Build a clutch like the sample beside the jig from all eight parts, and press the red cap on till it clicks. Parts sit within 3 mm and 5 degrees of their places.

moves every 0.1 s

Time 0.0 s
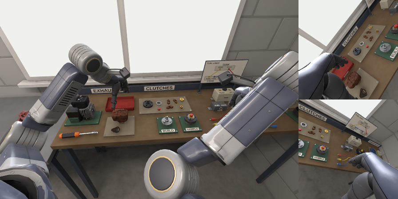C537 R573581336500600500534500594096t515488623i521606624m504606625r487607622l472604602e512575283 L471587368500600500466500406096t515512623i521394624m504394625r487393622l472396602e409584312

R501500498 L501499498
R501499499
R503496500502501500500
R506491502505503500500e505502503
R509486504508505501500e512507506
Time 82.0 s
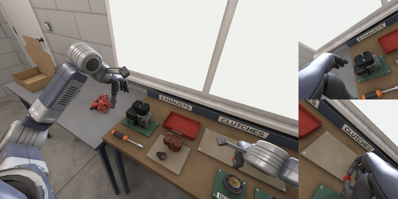C537 R587633321501600501554499584005t518532607i519560608m507544565r491541558l479541553e626573240 L470586368500600500466500406096t515512623i521394624m504394625r487393622l472396602e409584313

R486498461t500503498i500495498m500501499r499501499l500501499e504501482
R488504468e503503486
R492508477
R495510487
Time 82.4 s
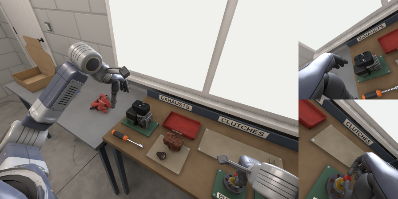C537 R582634307501600500554499584005t518532607i518560608m507544564r490541558l478542552e627574233 L470586368500600500466500406096t515512623i521394624m504394625r487393622l472396602e409583313

R498508494
R499504498
hold
hold
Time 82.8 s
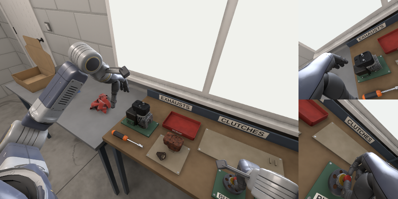C537 R581636306501600500554500584005t518532607i518560608m507544564r490541558l478542552e627576233 L470586368500600500466500406096t515512623i521394624m504394625r487393622l472396602e409583313

hold
R501501499503500502500
R503502499504500504500
R502503499503500503500
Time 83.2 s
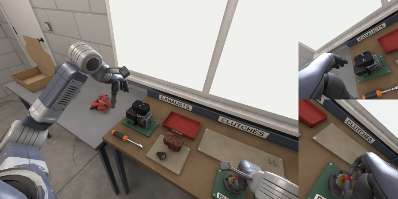C537 R582637306497600504554499584005t518532607i518560608m507544564r490541558l478542552e627577229 L470586368500600500466500406096t515512623i521394624m504394625r487393622l472396602e409583313

R500504499
R500505499
R500505499
hold
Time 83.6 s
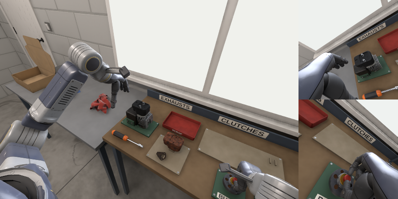C537 R582638306497600505554498584005t518532606i518560608m507544564r490541558l478542552e627578228 L470586368500600500466500406096t515512623i521394624m504394625r487393622l472396602e409583313

hold
Rt500505498i502493497m500500501r500501500l500499501
Rt501512494i503486492m500500502r500501501
R500505499t502520488i505480486m500500501
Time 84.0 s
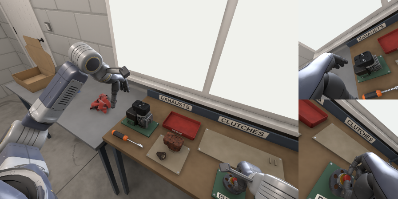C537 R582638306497600505554498584005t518532606i519560608m507544565r490542558l478541553e627578228 L470586368500600500466500406096t515512623i521394624m504394625r487393622l472396602e409583313

R500508500t502523486i504478484m500500499r500501499l501501499
R500511500
R501513499t503523486i505478485m500500498r500501498
R501516499l500500499
